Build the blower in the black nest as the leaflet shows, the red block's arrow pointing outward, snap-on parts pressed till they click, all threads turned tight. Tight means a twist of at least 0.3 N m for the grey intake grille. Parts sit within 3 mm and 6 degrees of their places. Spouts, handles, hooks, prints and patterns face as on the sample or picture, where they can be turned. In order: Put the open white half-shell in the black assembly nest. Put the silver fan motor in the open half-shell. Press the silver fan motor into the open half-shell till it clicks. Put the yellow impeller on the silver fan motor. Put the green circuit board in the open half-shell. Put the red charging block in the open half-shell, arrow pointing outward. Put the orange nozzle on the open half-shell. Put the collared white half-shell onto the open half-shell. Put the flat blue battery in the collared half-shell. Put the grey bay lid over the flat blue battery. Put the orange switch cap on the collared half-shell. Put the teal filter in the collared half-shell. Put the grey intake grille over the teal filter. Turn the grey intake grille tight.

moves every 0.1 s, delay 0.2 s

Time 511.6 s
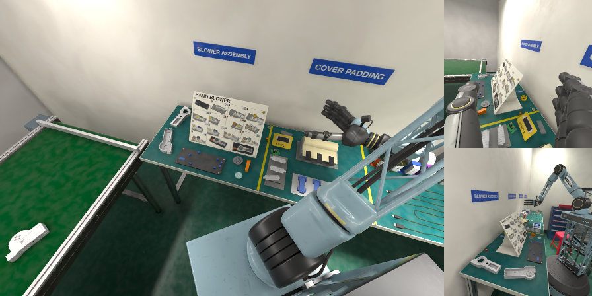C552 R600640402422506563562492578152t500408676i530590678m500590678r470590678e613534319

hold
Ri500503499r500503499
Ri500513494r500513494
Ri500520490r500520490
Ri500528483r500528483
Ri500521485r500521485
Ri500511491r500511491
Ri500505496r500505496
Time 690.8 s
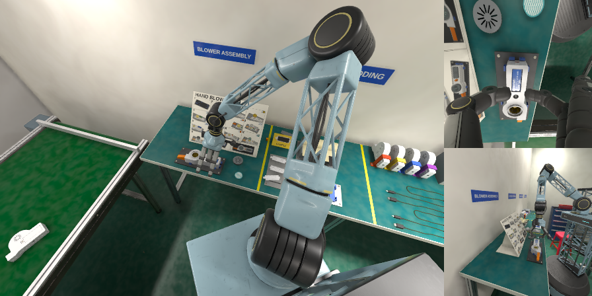C552 R485703401487599497472494404024t500475658i530615665m500522660r470621660e571551375

Rt500451519m500550518r500503497
Rt500444509m500555508r500505496
Rt500462501m500537500
Rt500479497i500504496m500520497
Rt500490497r500501499
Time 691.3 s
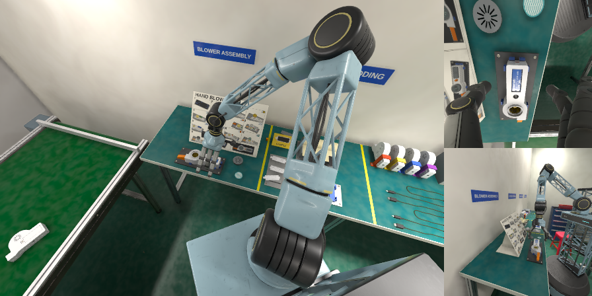C552 R485703401487599497472494404148t500415678i530622660m500586679r470624658e571551375

Rt500494498i500504496
R500499500t500498499i500503497m500498500
R501497500500502500500t500504499m500494500
R503494500500504500500t500508500m500491500
R510490500499509501500t500509499i500504496m500491499
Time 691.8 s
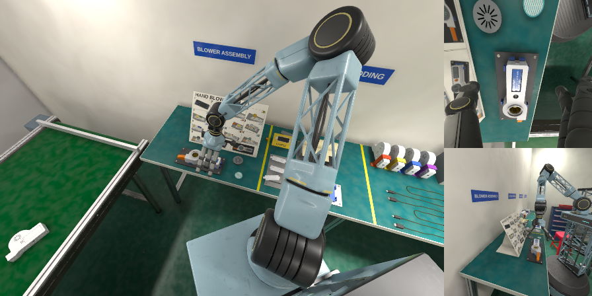C552 R485703401487599497471494405152t500411677i530621661m500587679r470625657e571551374

R520486501499515503500t500510499m500490499
R535484503498522505500t500509500m500490500
R547485504497527506500t500507500m500490500
R554488505497528506500t500506500m500490500
R556491506497526505500t500506500m500489500
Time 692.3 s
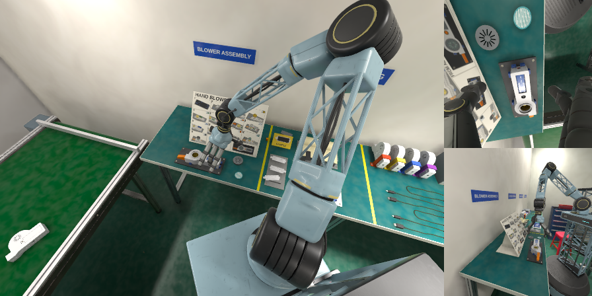C552 R501695402480598500440488421121t500425676i530620661m500570678r470625657e581544363

R556493507497522503500t500507499m500489500
R556496509497519502500t500508499m500489500
R556498510498516501500t500508499m500488500e532502474
R556498511499513500500t500508500m500489500e529503476
R556497513500511500500t500509500m500495500e527503477
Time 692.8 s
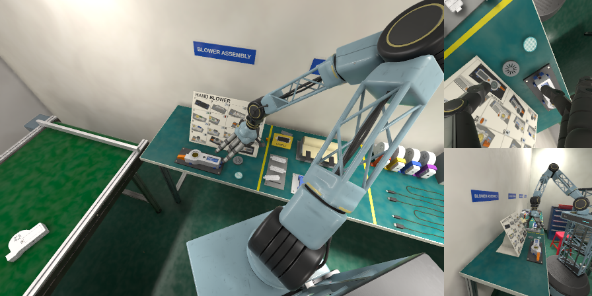C552 R529693407476597504417481448094t500435676i530620661m500553678r470625657e600541348

R555497514500511500500t500509500m500496500e526504478
R555496515500510500500t500510500m500498500e527507478
R554494516500508501500t500509500e528510477
R554494516501506502500t500501500i500504496m500495500r500499501e530514477
R554494517501504502500t500504500i500501499m500489499r500496504
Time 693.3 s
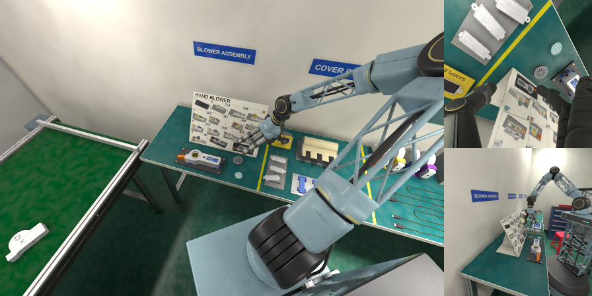C552 R557690415475597507410480462077t500447676i530620661m500547678r470625657e615545336

R554495518501502502500t500502500i500505496m500501500r500500499
R553496520500501502500t500503500i500505496m500504500r500501499
R550499524499502502500r500504496
R547501530497505500500i500503497
R540506537494513496500i500502498r500504496
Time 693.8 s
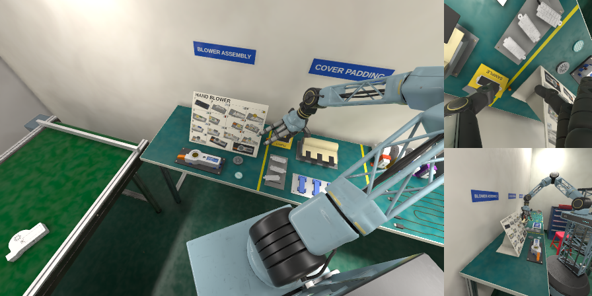C552 R581688425471595508409476465073t500449676i530623659m500546678r470622660e629556328

R531509543493520493500r500504496e484509539
R520512547492525491500e483515544
R514515546492528490500r500503497e484521545
R509519544493530488500e476517548
R504522540495529488500
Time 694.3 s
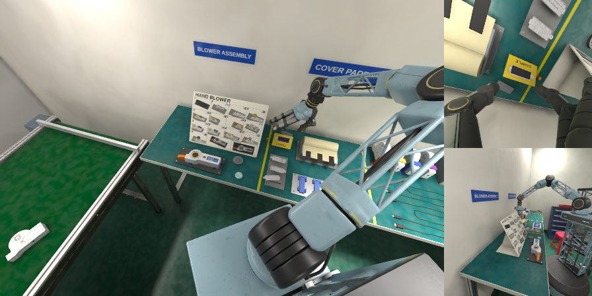C552 R597694446483598503401483501074t500450676i530625657m500547678r470622660e626566345

R500524531497523490500
R500523521499516493500
R500517510500509496500r500503497
R499510504
R498504501501501499500
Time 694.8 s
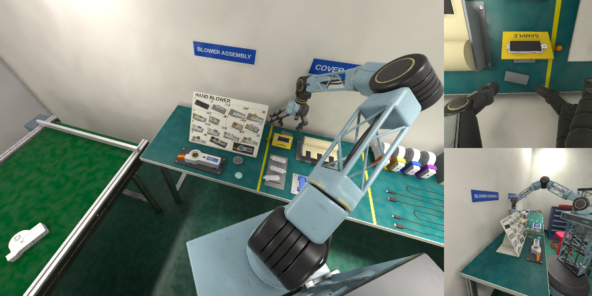C552 R598706459497600500407497537074t500450676i530625657m500547678r470621661e614572363

Rr500503497
hold
hold
R500505499r500503497
R501511499
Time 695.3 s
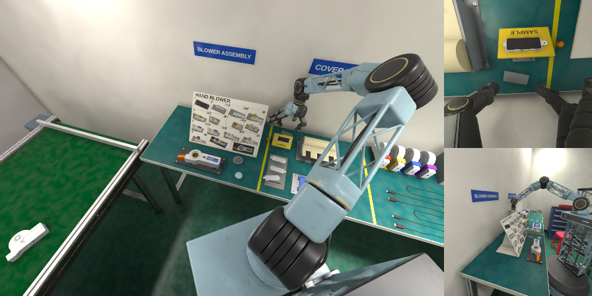C552 R598706460498600501407498537074t500450676i530625657m500547678r470619662e614572364

R501518499499500500500r500503497
R501521500r500503497
R500519501r500503497
R499516501
R500512500r500505496
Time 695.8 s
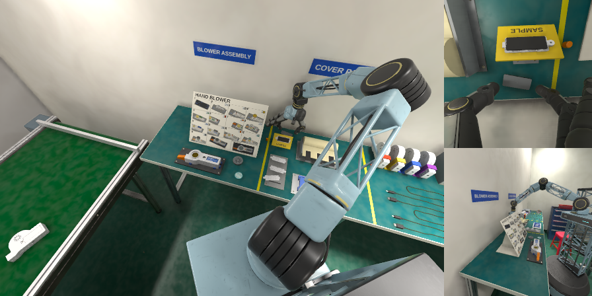C552 R598715459498600500407498537074t500450676i530625657m500547678r470616664e614577366

R500510499r500506495
R500506500
Rr500505496
R499500500r500505496
Rr500505496
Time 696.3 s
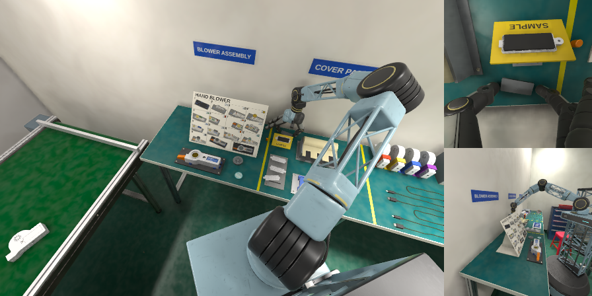C552 R598719460498600500407498537074t500450676i530625657m500547678r470619662e614580368

Rr500504496
hold
Rt500504500m500497500
Rt500505500m500495500
Rt500505500
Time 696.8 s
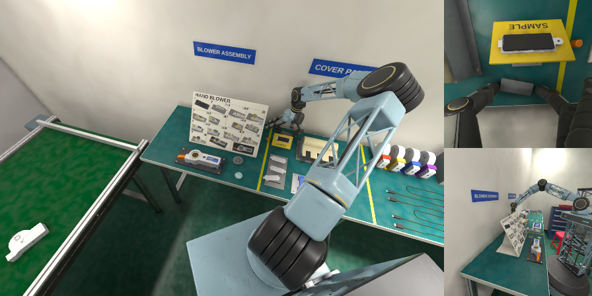C552 R598719460498600500407498537071t500451676i530625657m500546678r470620661e614580368

Rt500505500m500495500
Rt500505500m500495500
Rt500505500m500495500
Rt500505500m500495500
Rt500502500i500499501
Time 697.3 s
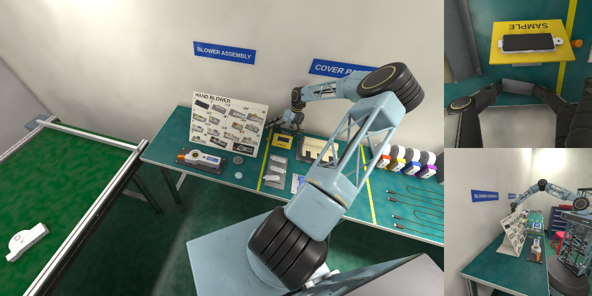C552 R598719460498600500407498537059t500457676i530625657m500540678r470620661e614580368

Rt500505499i500495504m500493499r500502499
Ri500493506r500499500
Rt500506499i500493506m500491498r500498502
Ri500492506r500495504
Rt500506499i500495504m500493499r500493505
Ri500496503m500493499r500495504
R500500500t500506499i500495503m500492499r500495504
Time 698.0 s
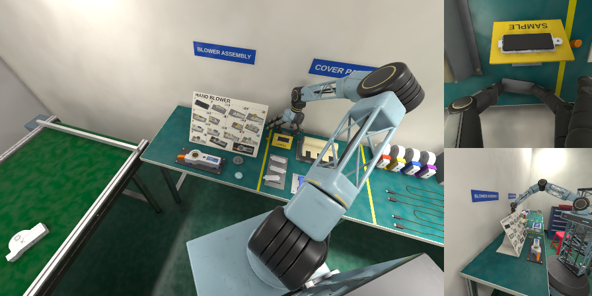C552 R598718460498600500407498537053t500460676i530615665m500536677r470617663e614579368

Rt500507499m500490498r500494504
R500499500t500507499i500494503m500489498r500496503
Rt500506499i500492504m500492498r500497502
R500499500i500492505m500491498r500496502
Rt500506499i500493504r500497502
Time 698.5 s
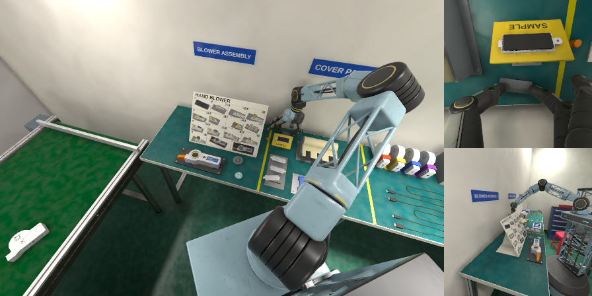C552 R598718460498600500407498537045t500463675i530606670m500532677r470610669e614579367

R500498500i500493504r500496503
Ri500494503m500491498r500495503
R500498499r500498501
Ri500497501r500502499
Rr500500499
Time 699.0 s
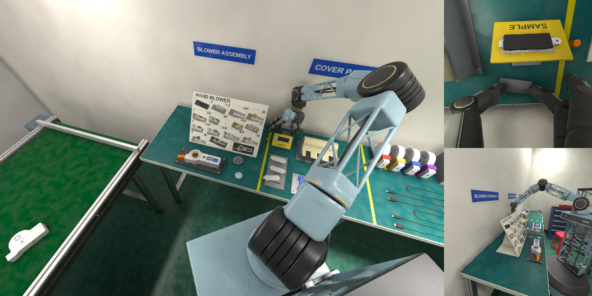C552 R598718460498600500407498537045t500463675i530597675m500532677r470603673e614579367

hold
Rr500499500
R500498500r500495502
R500496500r500494503
R500489500
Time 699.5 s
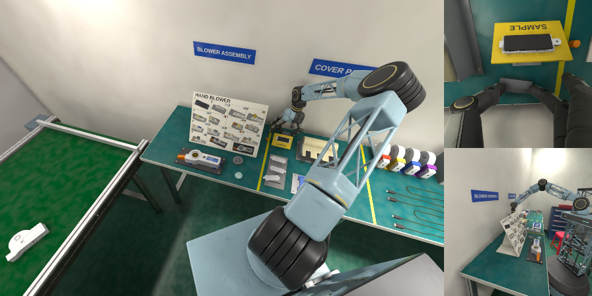C552 R598717460498600500407498537045t500463675i530594676m500532677r470603672e614579367

R499479499500498499500r500495502
R499466495501492498500
R497456487501485497500
R496455478501478496500
R494462470501472494500
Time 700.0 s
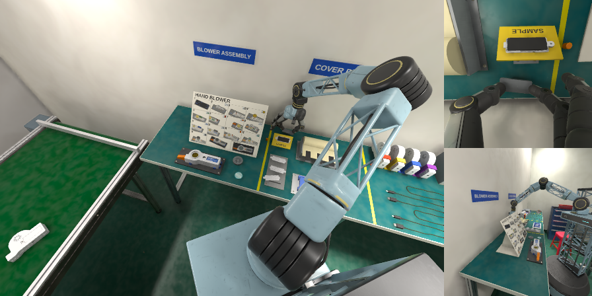C552 R598705457500600502404500527045t500463675i530594676m500532677r470594676e613569362

R491473466501469492500e497465471
R489481464500469491500
R486487463500469491500
R483491463499469491500
R479493463499469491500
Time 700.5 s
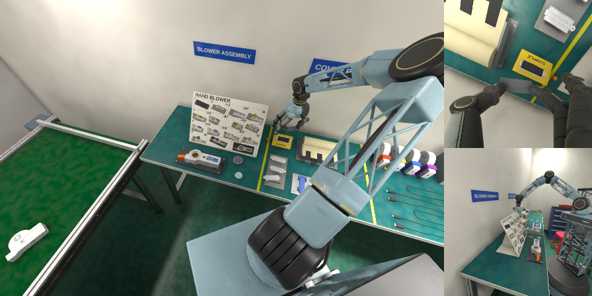C552 R594691441512599507404513475045t500463675i530594676m500532677r470594676e611550348

R473494465499469492500
R465494467500469492500e483476486
R457495470500469493500
R451496474501469494500
R448498478502469495500
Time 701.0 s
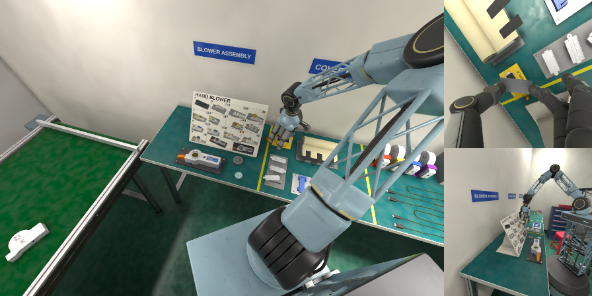C552 R581688425520597516431525433045t500463675i530594676m500531677r470594676e602537340

R447499480502469495500e479487499
R448501483502469496500e483492502
R448503486502469496500e486495506
R448504487502468496500e487498510
R448505488502468495500e487501513
